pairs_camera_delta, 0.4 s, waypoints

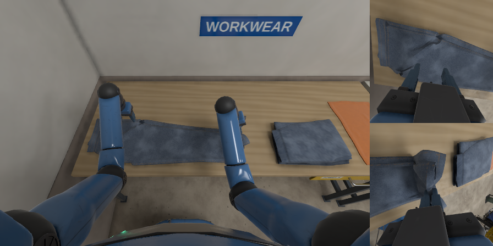R 254 31 816, 46 43 78, 89 -26 -38, 8. L -289 -21 848, 0 43 91, 100 0 0, 57. Base. Head 0 55. Camera 1675, 0 -57 -82

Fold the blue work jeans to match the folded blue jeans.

R: position x=-2 y=+0 z=+0 rotation rx=+0.1 ry=+0.2 rz=+0.0 grip=-1 | L: position x=+1 y=+0 z=+0 rotation rx=+0.0 ry=+0.1 rz=-0.1 | base forward=+1 left=+0 turn_left=+0.0 | head pan=+0.1 tilt=+0.0
